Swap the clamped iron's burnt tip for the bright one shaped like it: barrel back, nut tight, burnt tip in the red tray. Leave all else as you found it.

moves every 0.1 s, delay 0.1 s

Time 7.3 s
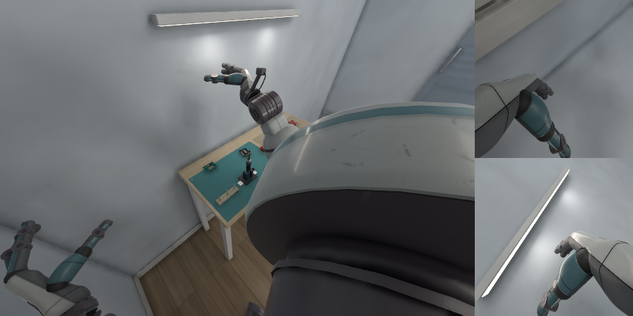C544 R480548417407488535535501594119t521486652i530630654m506630655e576643323 L398598292483494598594530518119t521513652i530370654m506370654e485659154 E435544

hold
B500499500
B498497499
B496494497
B494491495
B492488494
B491485493
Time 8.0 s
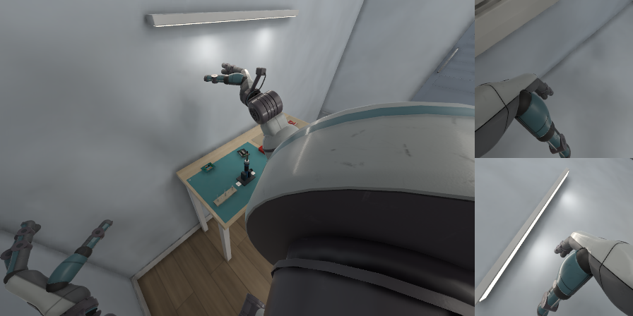C544 R480548417407488535535501594119t521486652i530630654m506630655e577643323 L398598292484494598594530518119t521513652i530370654m506370654e486659155 E435544

B489482492
B487480491
B486477490
B484475488
B483473487
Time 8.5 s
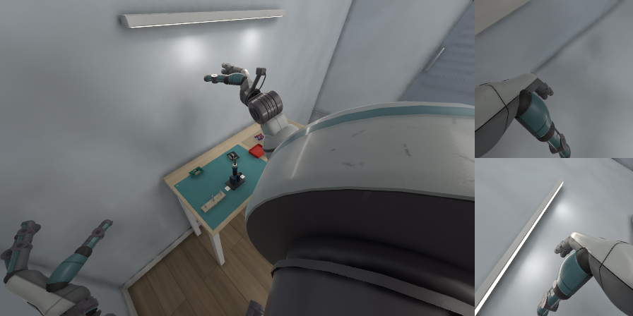C544 R480548417407488535535501594119t521486652i530630654m506630655e578643324 L398598292484494598594530518119t521513652i530370654m506370654e486659156 E435544

B481471486
B480469485
B479467484
B478465484
B477464483
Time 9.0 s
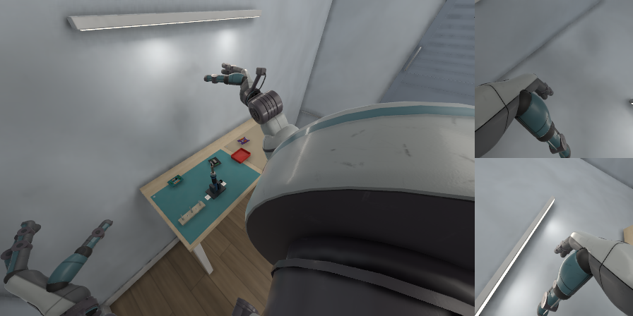C544 R480548417407488535535501594119t521486652i530630654m506630655e579643324 L398598292483494598594530518119t521513652i530370654m506370654e487659156 E435544

B477463483
B476462482
B475462482
B475462482
B475461482
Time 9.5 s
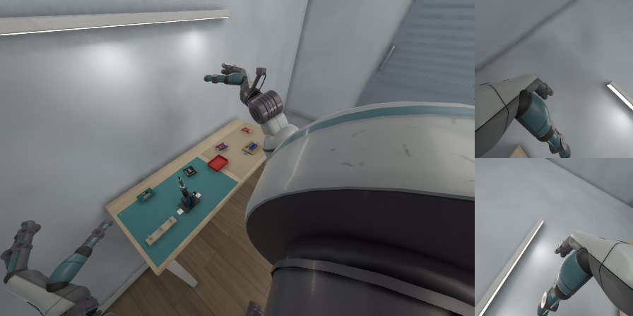C545 R480548417407488535535501594119t521486652i530630654m506630655e576643323 L398598292483494598594530518119t521513652i530370654m506370654e485659154 E435544

B475461481
B475461481
B476462482
B476462483
B476463483
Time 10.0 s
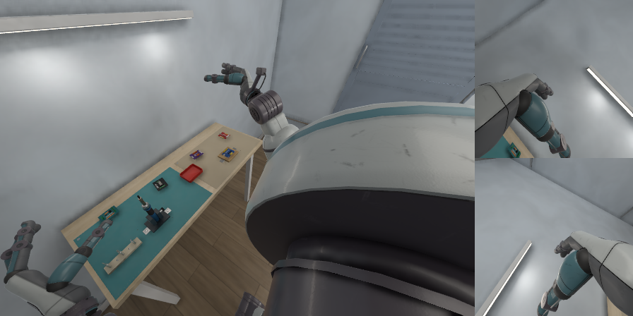C545 R480548417407488535535501594119t521486652i530630654m506630655e579643324 L398598292483494598594530518119t521513652i530370654m506370654e487659156 E435544

B477465483
B478466484
B479467484
B481469485
B482471486
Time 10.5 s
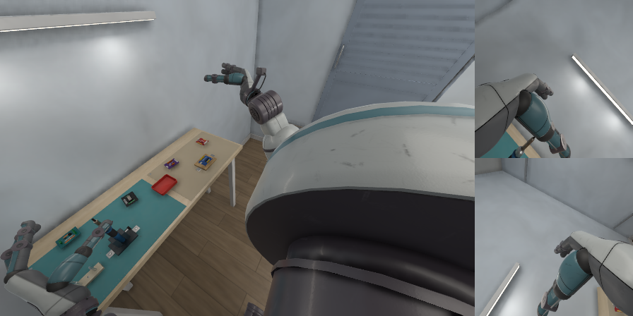C544 R480548417407488535535501594119t521486652i530630654m506630655e578643324 L398598292483494598594530518119t521513652i530370654m506370654e486659156 E435544

B483473488
B484476489
B486478490
B488480490
B490483492
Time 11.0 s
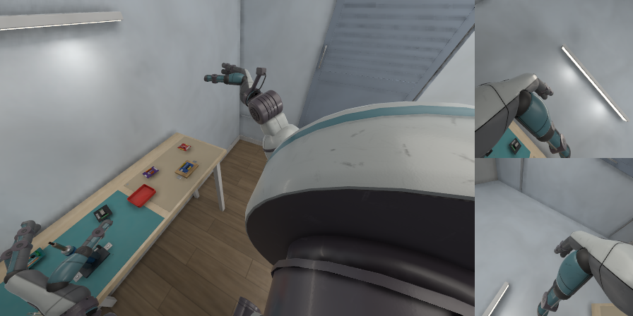C544 R480548417407488535535501594119t521486652i530630654m506630655e577643323 L398598292483494598594530518119t521513652i530370654m506370654e486659155 E435544

B491486493
B493489495
B495492496
B496495498
hold
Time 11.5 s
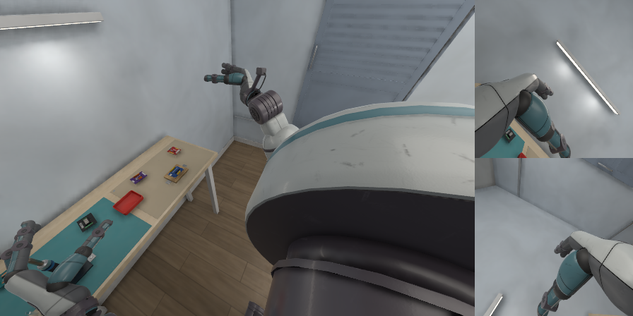C545 R480548417407488535535501594119t521486652i530630654m506630655e576643323 L398598292483494598594530518119t521513652i530370654m506370654e485659155 E435544

hold
hold
hold
hold
hold
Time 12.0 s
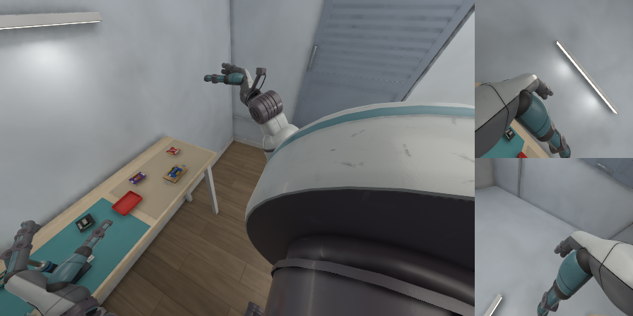C544 R480548417407488535535501594119t521486652i530630654m506630655e576643323 L398598292483494598594530518119t521513652i530370654m506370654e485659155 E435544

E505500
E523501
E552503
E586506
E616508
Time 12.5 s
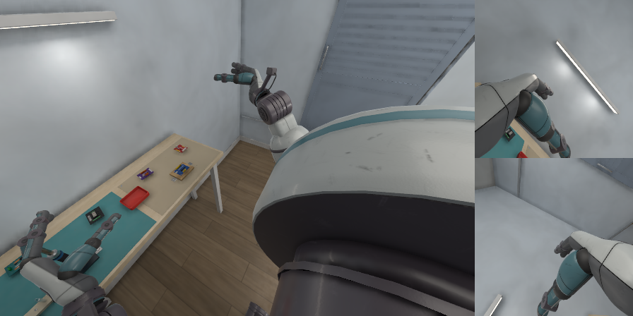C545 R504548418412488546547501589119t521486652i530630654m506630655e587643312 L406598305496494600595530505119t521513652i530370654m506370654e475659157 E443545

E636509
E644510
E640509
E624508
E596506
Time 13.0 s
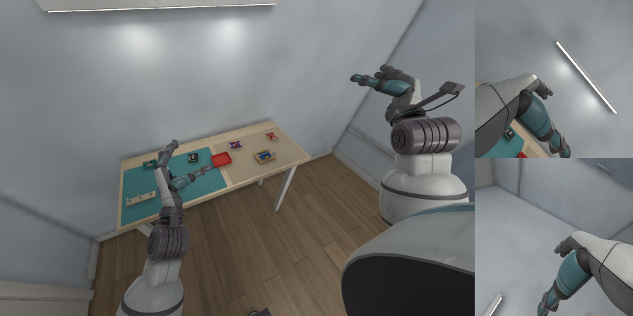C547 R615547378458488590591501542119t521486652i530630654m506630655e617643244 L469597347557494582579530447119t521513652i530370654m506370654e434658188 E480547

E560504
hold
hold
hold
hold
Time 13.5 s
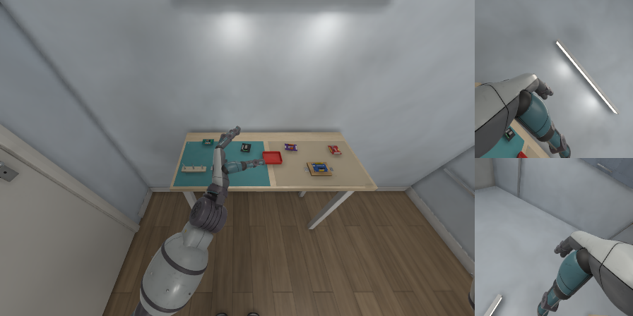C549 R657547331491488599600501509119t521486652i530630654m506630655e614642204 L509596351582494558556530423119t521513652i530370654m506370654e422658213 E500549

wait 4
Li501500500m501500500
Li503500500m502500500
Li503500500m503500500
hold
hold
hold
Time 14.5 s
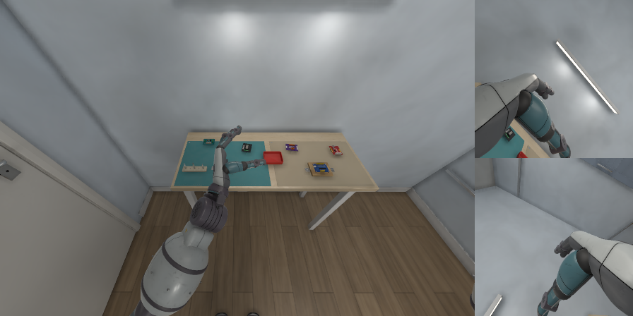C549 R657547331491488599600501509119t521486652i530630654m506630655e614642203 L509596351582494557556530423119t521514652i533371654m509370654e422658213 E500549

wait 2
Ri499500500m500495500
Ri496500500m500471496
Ri494500499m501438475
Ri493500499m502439452
Rm502463450
Rm502486471
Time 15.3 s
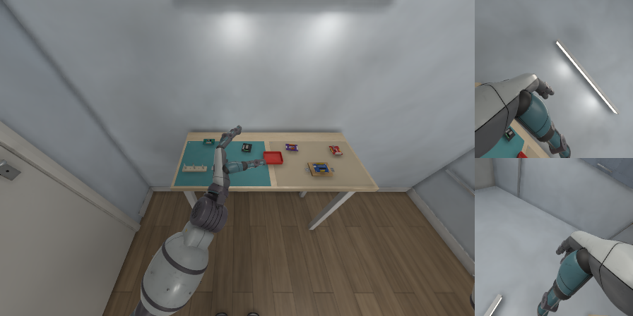C549 R657547331491488599600501509087t521486652i522629653m508559608e614642203 L509596351582494557556530423119t521514652i533371654m509370654e422658213 E500549

Rm501496490
Rm500498493
hold
hold
hold
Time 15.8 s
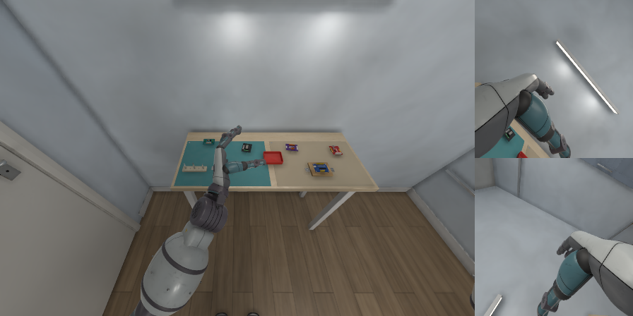C549 R657547331491488599600501509085t521486652i521629653m508554593e614642203 L509596351582494557556530423119t521514652i533371654m509370654e422658213 E500549

hold
R498501502500499499500i500497501 L502500501500501502500i501501501
R485506514498494497500t500504501i500489502 L511501507500504513500t500497501i501506501m500504500e471494534
R472512526496489494500t500507502i500486502 L520502514499507524500t500493501i500510501m500507500e453486562
R466514533495487492500t500509501i500487501 L523503517499508530500t500490501i500510500m500510500e449478576
R465515534495487492500t500510500i500489500 L523503515500510531500t500490500m500510500e456472576
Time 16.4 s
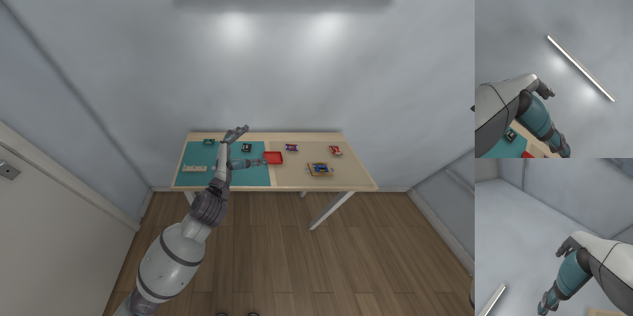C549 R649550338480492598598496520074t522491653i521617655m508554593e618639201 L515598355584514552543541420110t521508653i533381656m509376654e407653235 E500549

R465515532495487492500t500510500i500490500 L521501511502512531500t500490500i500506499m500511500e464469571
R464514530496486492500t500510500i500490500 L518498508503513531500t500490500i500508500m500511500e472468567
R462514528496486491500t500510500i500490500 L516497506503513530500t500490500i500510500m500511500e480467563
R461514528496486490500t500511500i500489500 L516497505503514529500t500489500i500510500m500510500e489469558
R461514527497486489500t500510500i501489500 L513497504504515528500t500489500i500510500m500510500e494469553
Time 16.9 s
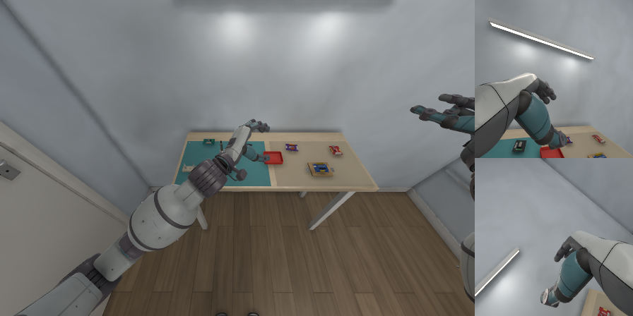C549 R627558354457505590589483543048t522508653i522600655m508554593e631629202 L525599360573557537497557418078t522492653i533393655m509393654e396637268 E500549

R462515526497487489500t500510500i501489500 L510497503505516527500t500489500i500510500m500510500e487460554
R461515525497487489500t500510500i501489500 L506496502506517527500t500490500i500511500m500511500e480448557
R459515525498486489500t500510500i500495500 L504497502506518527500t500491500i500506500m500510500
R458516524498486488500t500510500i500496500 L503498503506519526500t500492500i500505500m500505500
R459517523498487487500t500510500 L503497502506519525500t500498500i500504500m500503500
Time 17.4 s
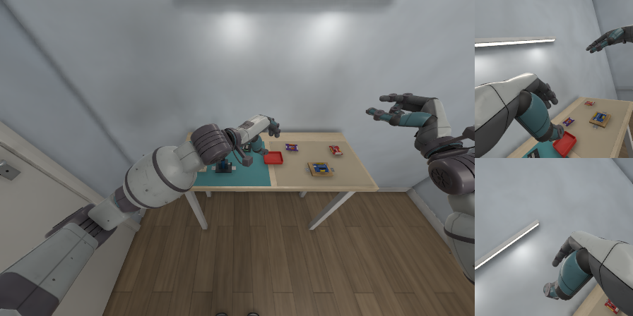C549 R605567368439519577570469564025t522524654i523586655m508554593e646615210 L528599361546585527446551433047t521476653i533408655m509410655e388611296 E500549

R458517522499487487500t500507498i501489498m500500499e527465527 L501498502506520525500t500498500
R458518521499487487500t500500499i500499500m501500500 L498499502506521524500t500495499i500504499m500504499
R457519520499487486500t500501500 L495498503505522523500t499500500i500501500m500501500
R457520520500487485500t501508499i501494499m500500499 L493499504505522523500t500500501
R458520519500487485500t502522494i504479493m500500496 L492499504505522522500t500501500
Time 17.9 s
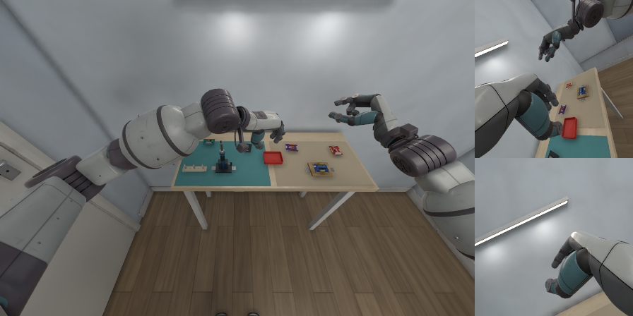C549 R581578379430537561544455578016t522531653i523582655m509554593e657599228 L526599362514595527409523465039t521472653i533412655m509413654e388585314 E500549

R460521518500487486500t499499500i499503500m500500501e508478539 L492500504505522521500
R460523517501487485500m500500502e500489539 L491499505504523521500
R459525516501487484500t499489503e495494540 L489500505503523521500
R460526516501487484500e492497540 L487499507502524520500
R460528516501488484500t500499501e488502540 L485501507501525519500
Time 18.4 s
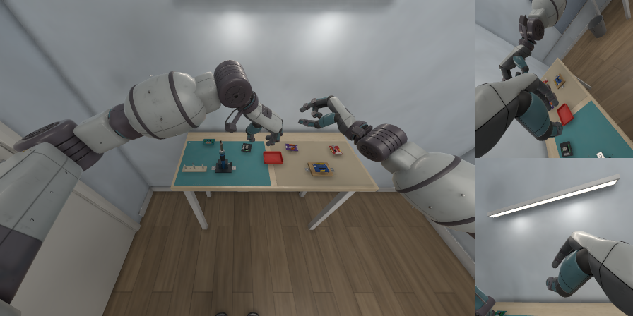C549 R559591387430556545511446584015t521533653i523583654m509554593e656594249 L519599365489593536401485508040t521472653i533412655m509412654e394567324 E500549

R461530517502488483500e485504540 L484501509501526518500
R461531516502487482500e485499541 L483500509500526518500
R464534515502487481500e486492541 L482500509499526518500
R467536515503487480500e486490541 L481500510497527517500
R473538513503486478500e485491539 L481500511496527516500e514482508
